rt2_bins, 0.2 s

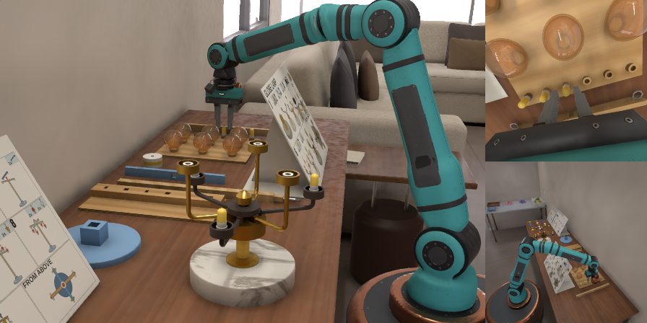R 797 -133 53, 0 0 -100, 98 18 0, 29. Base. Camera -48 1437 537, 42 -85 -32, -89 -45 2

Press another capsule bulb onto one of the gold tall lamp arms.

0 128 128 122 128 128 128 189 128 128 128
